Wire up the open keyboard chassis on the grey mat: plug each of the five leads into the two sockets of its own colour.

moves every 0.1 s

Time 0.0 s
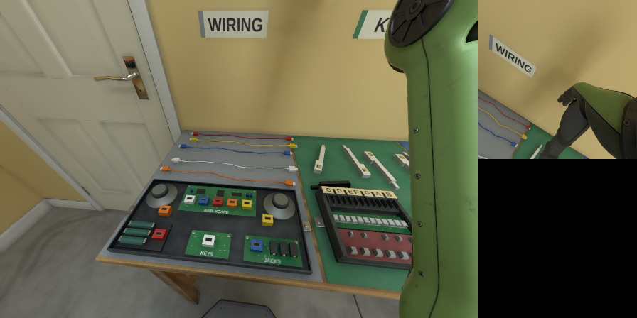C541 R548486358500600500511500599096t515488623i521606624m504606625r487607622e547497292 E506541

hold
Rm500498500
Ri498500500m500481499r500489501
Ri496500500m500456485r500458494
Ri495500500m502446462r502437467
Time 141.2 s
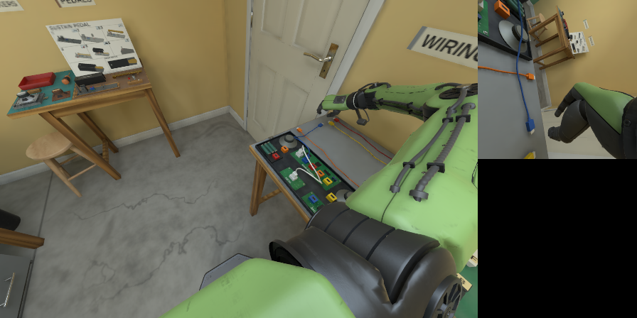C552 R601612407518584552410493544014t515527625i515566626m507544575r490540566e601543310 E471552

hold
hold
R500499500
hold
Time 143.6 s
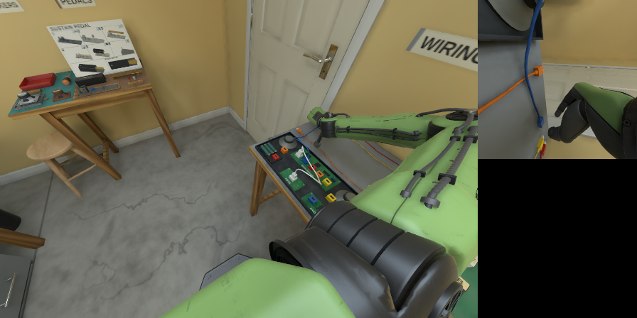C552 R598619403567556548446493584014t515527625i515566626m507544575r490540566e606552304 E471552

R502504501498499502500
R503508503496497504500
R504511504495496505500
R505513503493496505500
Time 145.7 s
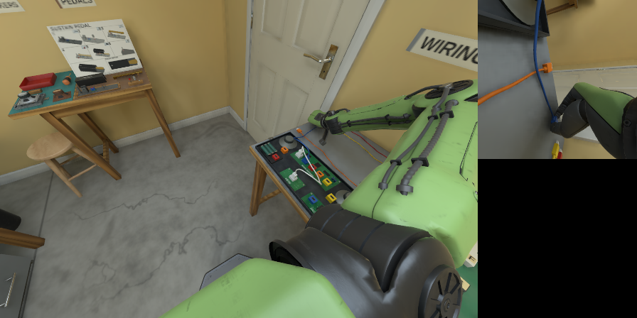C552 R600627405558569543440500580001t515537624i515562627m507544573r490541564e599543312 E471552

Rm500500497r500500497
R502500498501500500500t503524490i506470487m500500497r500500497
R502497498503500500500m500500497r500500497
R502492499505501498500m500500497r500501497
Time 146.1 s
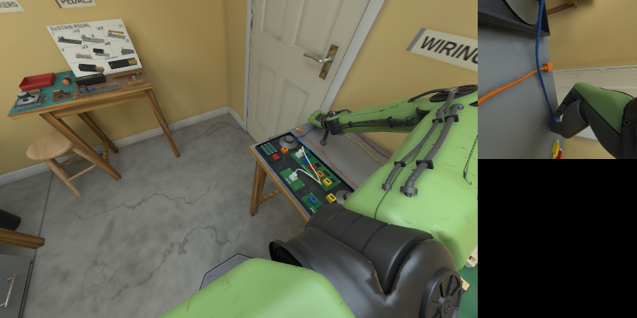C552 R600627404558568545440498580001t515536624i515561626m507544569r490540561e601545310 E471552

R499489499506502496500t502519493i504477491m500500497r500501497
R498488499506503495500t502511496i503484495m500500497r500501497
R498489499505503496500m500500497
R500493499503502498500t502513496m500500497r500501498
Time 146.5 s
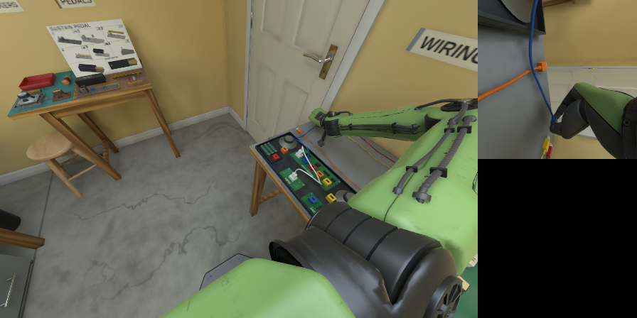C552 R600622404563561548443495582003t515535624i516560626m507544565r490542557e604549306 E471552

R500496500t501514496i502485495
Rm500501498r500501499
hold
hold
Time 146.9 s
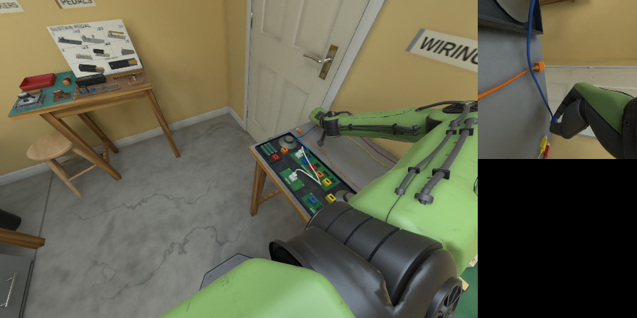C552 R600621404564560548444494582003t515534625i516560626m507545563r490543556e604549306 E471552

hold
hold
R500500500
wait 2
R500498500
R500495500
R500490500e501493499
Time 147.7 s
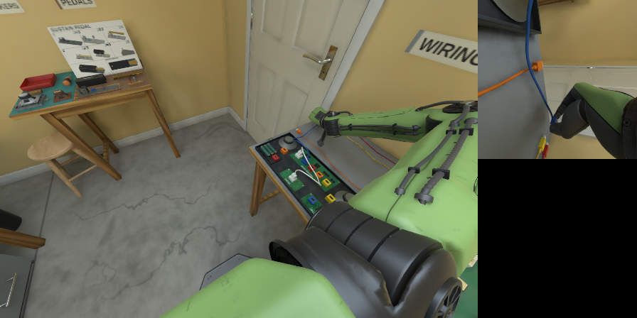C552 R600621404564560548444494582003t515534625i516560626m507545563r490543556e604549306 E471552

R500485500e501487499
R500480499e501482499
R500475499e501479499
R500471499e501478499
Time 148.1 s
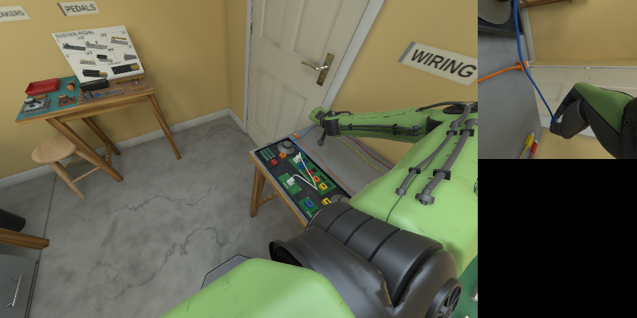C552 R600621405564560548444494582003t515534625i516560626m507545563r490543556e605551305 E471552

R500471499500500500500e501478499
R500474498e500478500
R500474498t502515495i502486495e500478500
R500475498e500477500
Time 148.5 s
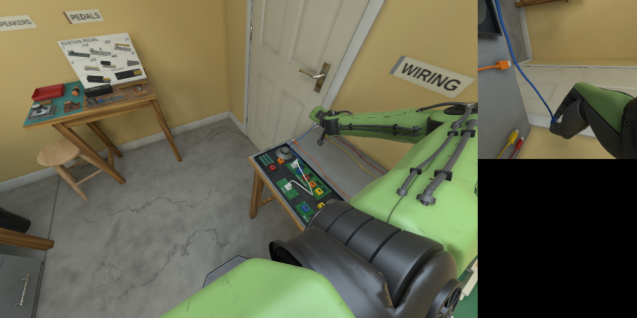C552 R600620405565559549444493583003t515535625i515560626m507545563r490543556e605551305 E471552

R500475498e500477500
R500476498e500477500
R500474498e500477500
R501475498e500477500
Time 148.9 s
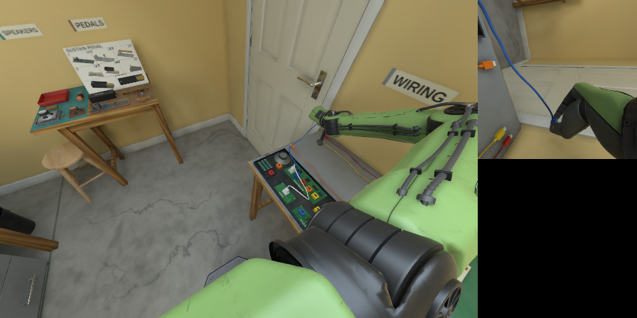C552 R600620405565559549444493583003t515535625i515560626m507545563r490543556e605551305 E471552

R501476498e500477500
R500475498e500477500
R500475498e500477500
R500474498e500477500
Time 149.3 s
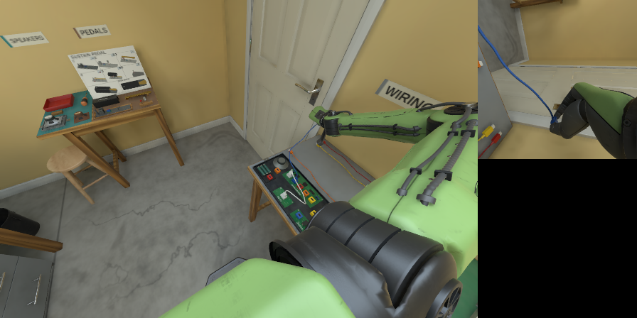C552 R600620405565559548444493583003t515535625i515560626m507545563r490543556e605551305 E471552

R501475498e500477500
R500475498e500477500
R500476498e500477500
R500480498e499477501
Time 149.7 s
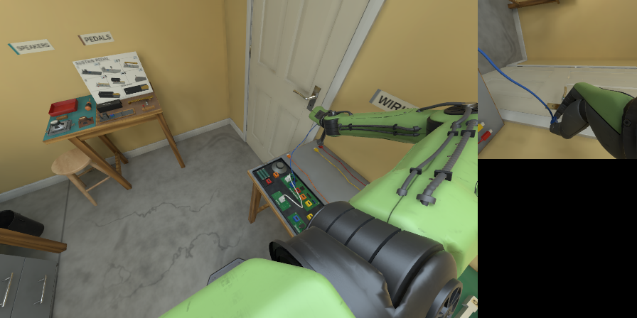C552 R600620405564559548444494583003t515535625i515560626m507545563r490543556e605551305 E471552

R501486498e499481501
R500492499e499490501
R500498500
hold
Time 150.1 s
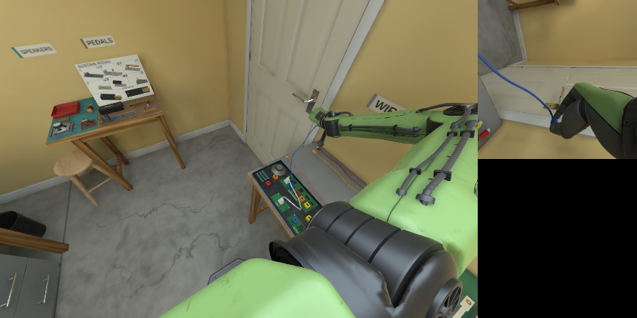C552 R600621404564560548444494582003t515535625i515560626m507545563r490543556e605550305 E471552

hold
hold
hold
R498503503498497505500
R496507505496494511500
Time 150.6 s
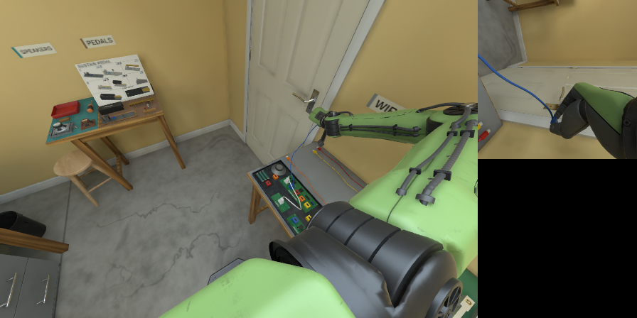C552 R600622405562562549442493582003t515535625i515560626m507545563r490543556e605549305 E471552

R495509505494492515500
R494509502493490517500
R493508498492489518500
R493506494490489518500
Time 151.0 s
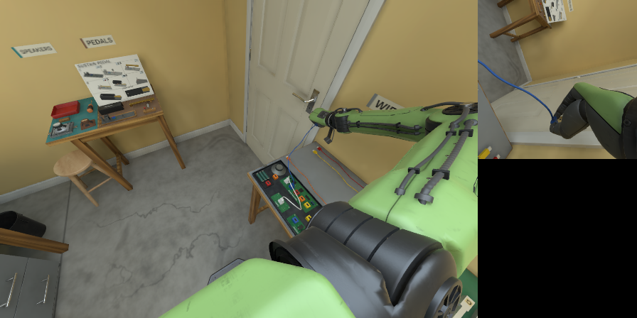C552 R596626405538579548434486574003t515535625i515560626m507545563r490543556e605550305 E471552

R494504489489490517500
R494503485488490517500
R494503479487490517500
R493502474485490517500
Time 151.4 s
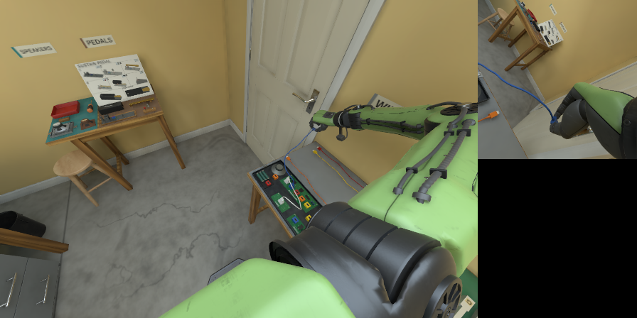C552 R593628399510592537428481567003t515535625i515560626m507545563r490543556e605550305 E471552

R492503466482490518500t503514496i502486496
R491505460480490519500t503516495i502485495
R488508455480491518500t503518494i503482494
R486511452480492517500t503520492i504479492
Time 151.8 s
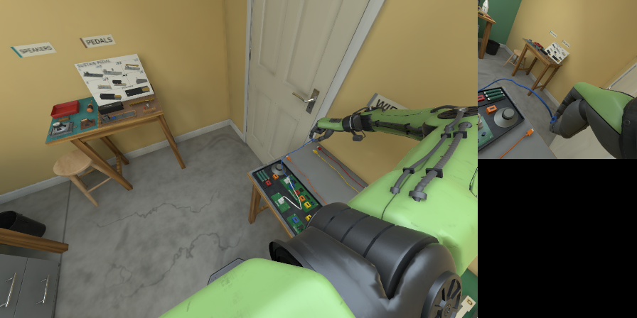C552 R588631382481598510424479562003t516535625i515561626m507545563r490543556e605552305 E471552

R486514450480494515500t502522492i504476491
R488517449480496514500t503524490i505474489
R488518450482497513500t503527489i505472488
R487521452484499511500t503524491i505475490
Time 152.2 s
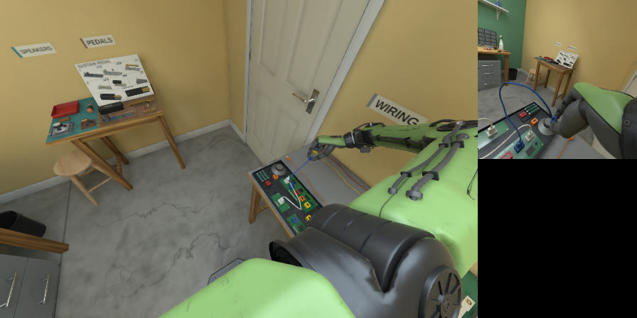C552 R582638360461590482425480563002t516536624i515560626m507545562r490543556e608557301 E471552

R486523453485501509500t502521492i504477491
R486524453485502508500t501513496i502485495
R485525453486504507500
R485526453488505506500
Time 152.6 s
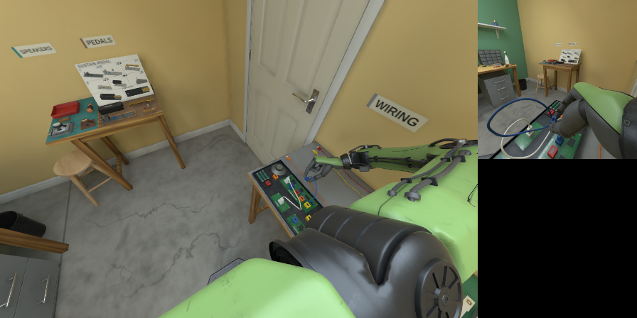C552 R575648339449579465429485569003t516535625i515561626m507545562r490543556e611563293 E471552

R486527453489507505500
R486527454490509503500t501517494i503483494
R485526456490510502500t502519493i504480493
R486525458491510500500t502522492i504478492
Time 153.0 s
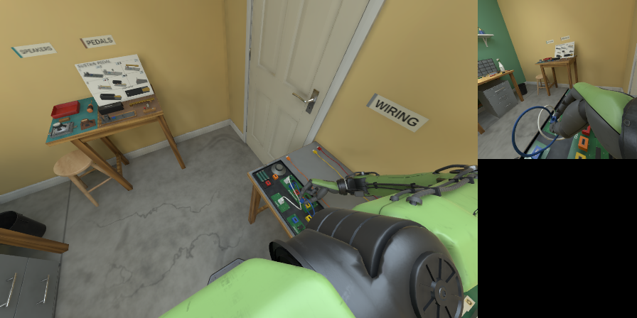C552 R569659319440570460439492579003t516535625i516561626m507545562r490543556e614569282 E471552

R488522465493510499500t503524491i504475490
R491518474495509498500t503526489i503473488
R495515485499507497500t503524491i504475490
R499512495502505496500t502516494i503482494
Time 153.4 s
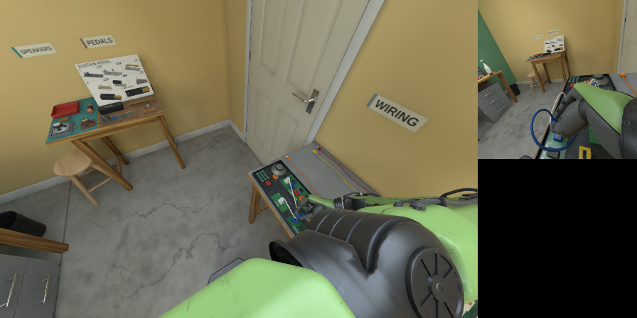C552 R565667308437568464450499587002t514536624i518561627m507545562r490543556e616573272 E471552

R500507500t503513496i500485495
Rt506512496
R500501500500500499500t506513496
R500500500t502513496i502484495
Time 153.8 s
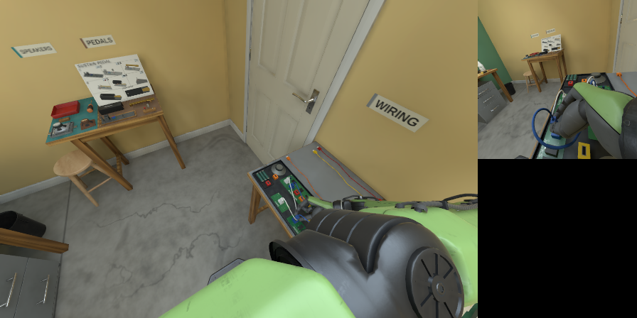C552 R565669308438571467452499588003t516535625i516561627m507545562r490543556e616574270 E471552

hold
hold
R500501499499502501500
R500502499497504501500
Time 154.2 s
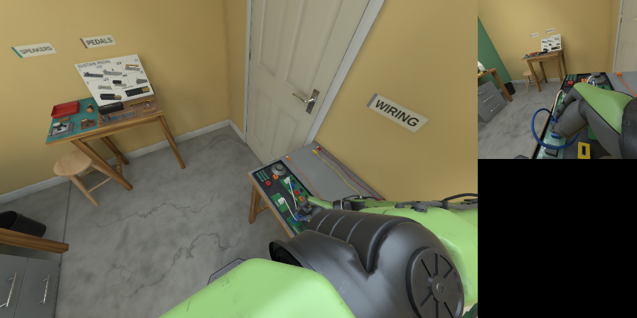C552 R565669308437570467453500588003t515535625i516561627m507545562r490543556e616574270 E471552

R500503498497505501500
R500503498497505501500
R500503499498504501500
R500502499499502500500
